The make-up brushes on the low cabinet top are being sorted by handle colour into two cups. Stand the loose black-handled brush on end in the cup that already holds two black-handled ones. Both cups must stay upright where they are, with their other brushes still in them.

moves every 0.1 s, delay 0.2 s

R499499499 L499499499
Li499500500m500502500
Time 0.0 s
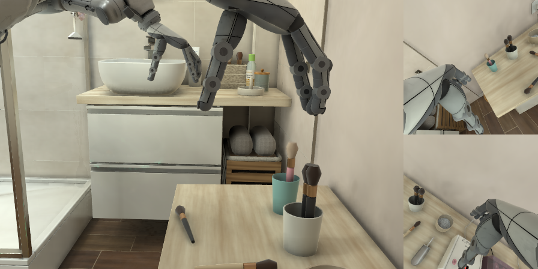C514 R517516361500600500600500498104t509490633i525612635m507613635r489613631e452499288 L481524512500600500400500502104t509510633i525388635m506387635r489387631e379467560

Li497500500m499521498r499511501
Li494500500m498547484r499545493
Li493500500m500558458r500563468
Lm501540454r501552444
Lm502516468r502523451
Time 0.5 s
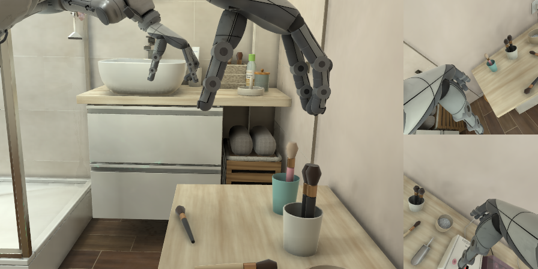C514 R517516361500600500600500498104t509490633i525612635m507613635r489613631e452498288 L481524512500600500400500502082t509510633i519388634m505437616r487434622e379467560

Lm501504488
Lm500501493r500500492
Lm500500495
hold
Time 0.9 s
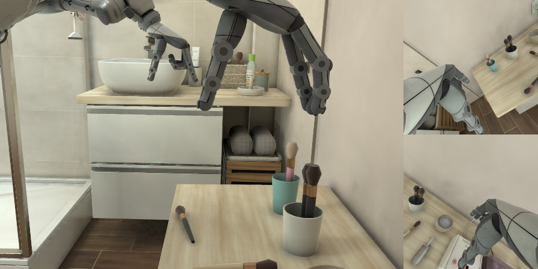C514 R517516361500600500600500498104t509490633i525612635m507613635r489613631e452498288 L481524512500600500400500502073t509510633i517389635m506453582r489457572e379467560

Le502503501
hold
Le503510503
hold
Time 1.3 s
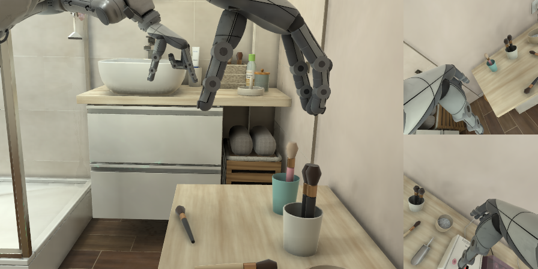C514 R517516361500600500600500498104t509490633i525612635m507613635r489613631e452499288 L481524512500600500400500502073t509510633i517389635m507453580r489457572e379468560

L499498499e504512503
Le505515503
Le505520504
L499499500e506523504
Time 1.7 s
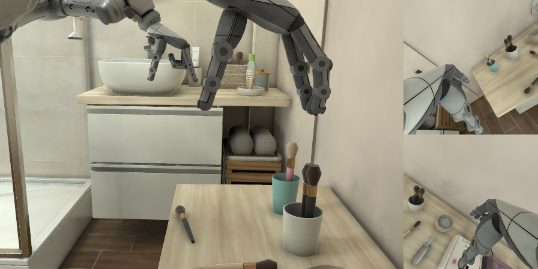C514 R517516361500600500600500498104t509490633i525612635m507613635r489613631e452498288 L481524512500600500400500502073t509510633i517389635m507453580r489457572e380475562

Le507528504
Le509531503
Le511536502
Le514541500
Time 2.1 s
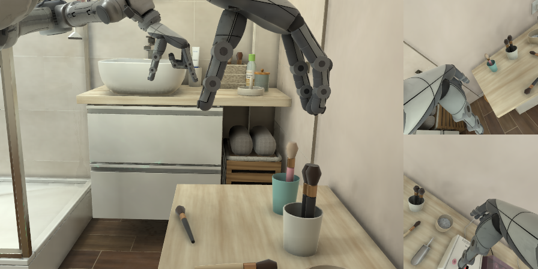C514 R517516361500600500600500498104t509490633i525612635m507613635r489613631e452499288 L481524512500600500400500502073t509510633i517389635m507453580r489457572e383487564

L499500497t501496501i500502501e516542498
L500508492499499500500t501493501i499506501e513528497
L501515485498498500500t501490500i499509500e511515497
L502525478497497500500t502490500i500510500
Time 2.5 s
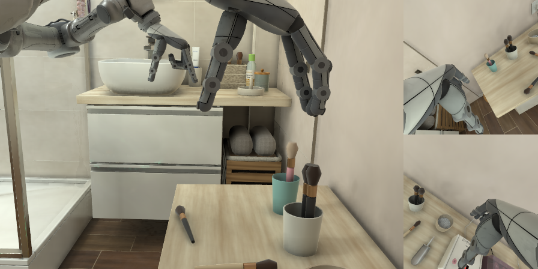C514 R517516361500600500600500498104t509490633i525612635m507613635r489613631e452498288 L481525511500600499400500501068t509506634i517392636m507453580r489457572e388503563

L504530473495497500500t501490500i500509500
L505534470494496500500t501490500i500509500
L504537468494496499500t502490500i500510500
L504539467494496499500t502489500i500510500
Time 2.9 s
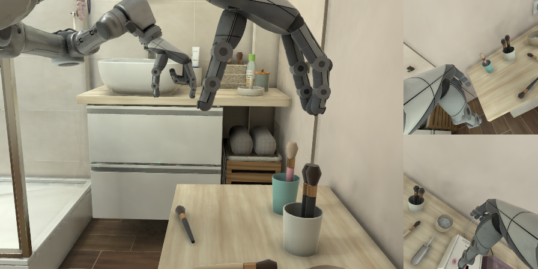C514 R517516361500600500600500498104t509490633i525612635m507613635r489613631e452498288 L483539499500600492400499496046t512492634i516407636m507453580r489457572e393510561

L504539466493496499500t500496500i500504500r500500499
L505539467493495499500t501483498i502517498m500500497r500500497
L505540468493495499500t500501500i500502500m500501500r501500500
L504540468493495499500t500500501i499500500m500500501r500500501
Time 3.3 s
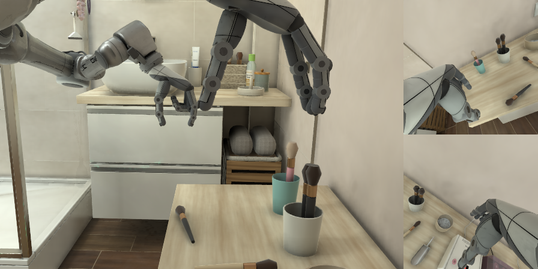C514 R517516361500600500600500498104t509490633i525612635m507613635r489613631e452498288 L486555486502598483401500489025t514478633i517421635m507453579r489457570e400529555

L504541468493495498500t499504501
L504541469493495498500i500499500
L504541471493495498500
L504538474493494498500
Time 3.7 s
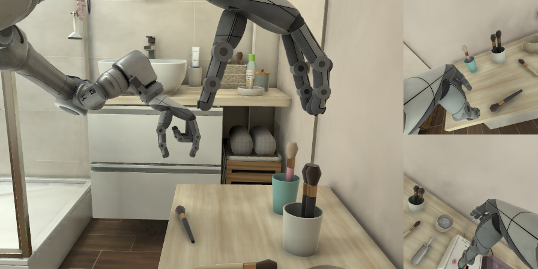C514 R517516361500600500600500498104t509490633i525612635m507613635r489613631e452498288 L488570474504597474401500483031t513482634i516417635m507453580r489457571e401548544

L503533479493495498500
L502526485494496498500
L500520491496497499500
L500510495498498499500
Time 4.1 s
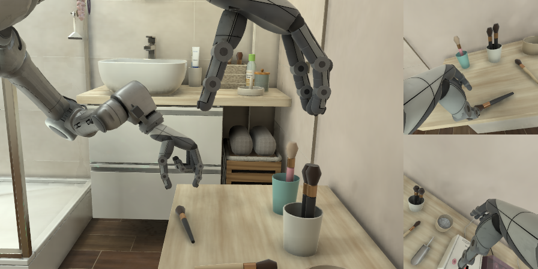C514 R517516361500600500600500498104t509490633i525612635m507613635r489613631e452498288 L490585464508593465403500476031t513482634i516417635m507453580r489457571e397561534

hold
L499499500
hold
hold
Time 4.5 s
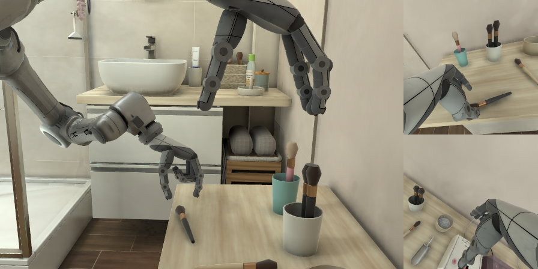C514 R517516361500600500600500498104t509490633i525612635m507613635r489613631e452498288 L490587463509593464403500475031t513482634i516417635m507453580r489457571e396564532

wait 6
L500505497t501497500i500502500
L501512495t501494500i500505500
L502518493
L502519492499500500500t501495500i500505500
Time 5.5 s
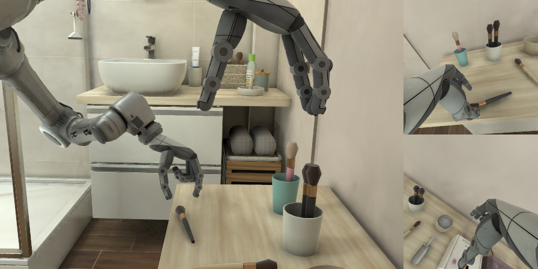C514 R517516361500600500600500498104t509490633i525612635m507613635r489613631e452498288 L490589462510593464403500475027t514479634i517419636m507453580r489457571e395565531

L501518492t501495500i500505500
L501515494i500505500
L501511496t501495500i500505500
L500508497t501495500i500505500
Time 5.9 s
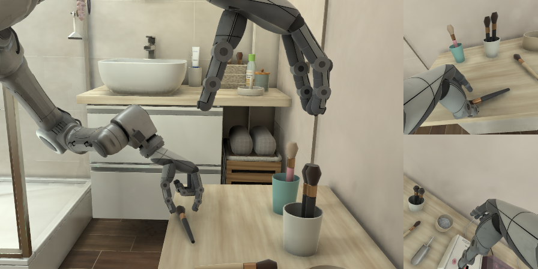C514 R517516361500600500600500498104t509490633i525612635m507613635r489613631e452498288 L491596460509593463403500475019t515473634i517424636m507453580r489457571e394568527

Lt501495500i500505500
Lt501496500i500505500
Lt501495500i500506500
Lt501495500i500506500
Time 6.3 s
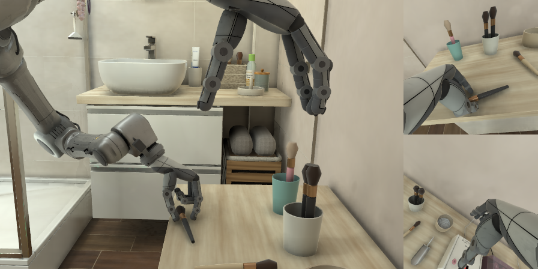C514 R517516361500600500600500498104t509490633i525612635m507613635r489613631e452498288 L492599459509593463403500475010t516468634i517430636m507453580r489457571e394569526

Lt501495500i500506500
Lt501495500i501506500
Lt500496498i501505498m500500499r500500499
Lt500492497i501509496m500500497r500500497
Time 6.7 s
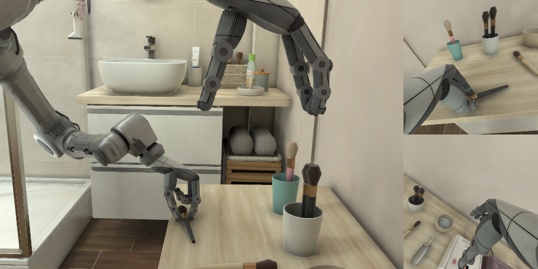C514 R517516361500600500600500498104t509490633i525612635m507613635r489613631e452498288 L492599459509593463403500475003t516463635i517436636m507453580r489457571e394569526

Lt501488496i502512495m500500496
Lt501488496i502511496r500500497
L500497500t501488496m500500497r500500497
L500488499502501500500t501488497m500500497r500500497e510494504
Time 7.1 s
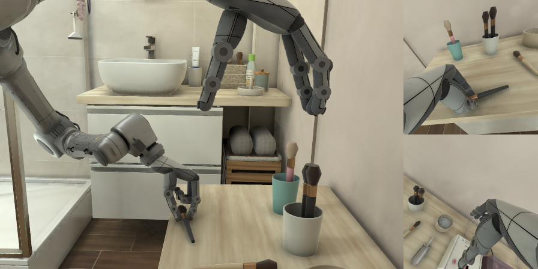C514 R517516361500600500600500498104t509490633i525612635m507613635r489613631e452498288 L492599459509593463403500475002t516463634i517438635m507452577r489457569e394569526

L501476498504503500500t501488497m500500497r500500497e519490507
L504466496508506500500t501488497m500500497r500499497e531485507
L507462493512508500500t501488496m500500497r500499497e541482505
R499499500 L510461491515510499500
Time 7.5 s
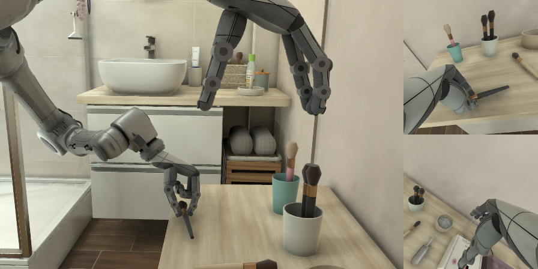C514 R517516361500600500600500498104t509490633i525612635m507613635r489613631e452499288 L492593458508594467403501477002t516463634i518437635m507452574r489456565e400566528

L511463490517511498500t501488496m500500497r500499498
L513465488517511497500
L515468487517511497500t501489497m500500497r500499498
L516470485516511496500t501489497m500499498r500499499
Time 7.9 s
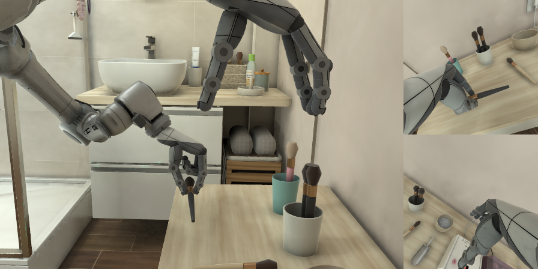C514 R517516361500600500600500498104t509490633i525612635m507613635r489613631e452498288 L496578455508599487401507492002t516463634i518437635m507452570r489455562e419558527

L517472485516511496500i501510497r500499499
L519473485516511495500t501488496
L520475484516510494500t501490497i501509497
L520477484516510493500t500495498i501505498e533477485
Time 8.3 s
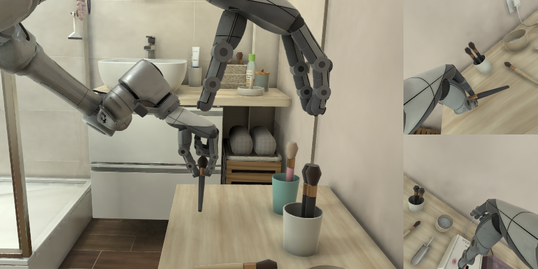C514 R517516361500600500600500498104t509490633i525612635m507613635r489613631e452498288 L505565450514598511402513512000t518456633i518444634m507451568r489454560e436549522

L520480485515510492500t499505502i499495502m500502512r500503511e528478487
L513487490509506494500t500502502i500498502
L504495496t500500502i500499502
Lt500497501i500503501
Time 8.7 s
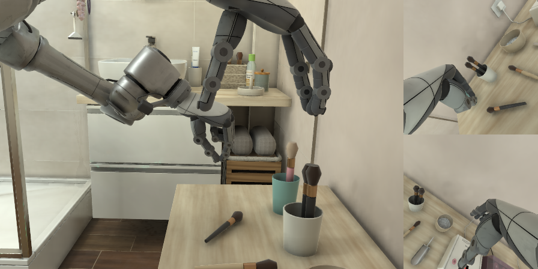C514 R517516361500600500600500498104t509490633i525612635m507613635r489613631e452498288 L513558445525593528405517526000t517458633i518441635m507453575r489456566e447541517

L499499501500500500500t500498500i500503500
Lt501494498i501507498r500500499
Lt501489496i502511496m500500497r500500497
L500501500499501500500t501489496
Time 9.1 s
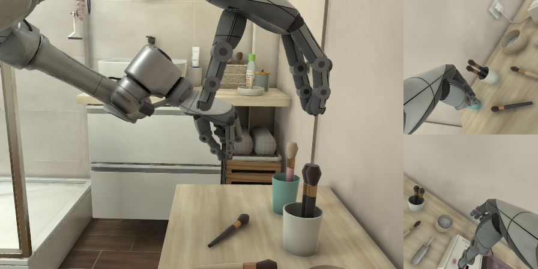C514 R517516361500600500600500498104t509490633i525612635m507613635r489613631e452498287 L513557445525592528405518527000t517457635i518443636m507453580r489457571e447541517

L503505503497502502500t499501499i500499499m500500498r500500499
L506509506494504504500t497518500i498482501m500500502r500500502
L509514510491507505500t496527500i498475501m500500503r500500503
L510517512489509506500t496523500i498476500
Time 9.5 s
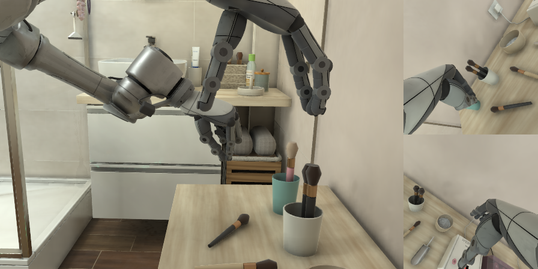C514 R517516361500600500600500498104t509490633i525612635m507613635r489613631e452498287 L514559445524594526406517528000t517457634i518443635m507453577r489457569e445541519

L512520513488509508500
L513521512487509509500
L513522512486510509500t500501500i500499500
L512522512486510510500t500499500i500501500
